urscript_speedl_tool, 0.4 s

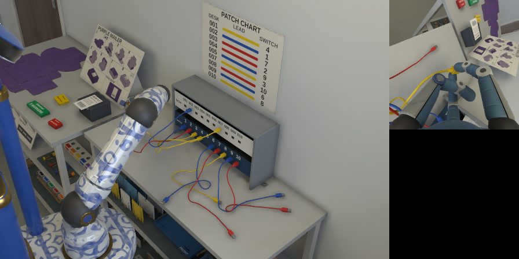R -252 1087 1596, -51 67 54, 35 -42 84, 18, tips 0 28 99, 11 2 143, -12 3 143. Base. Camera 1291, 0 59 80, 100 0 0

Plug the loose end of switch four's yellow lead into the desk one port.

speedl(in_tool([-0.056, -0.022, -0.131, -0.67, 0.48, 0.88]), a=5)
rq_move(249)
set_thumb([0.000, 0.000, 0.000])
set_index([0.000, 0.000, 0.000])
set_middle([0.000, 0.000, 0.000])
set_base([0.000, 0.000, 0.000])
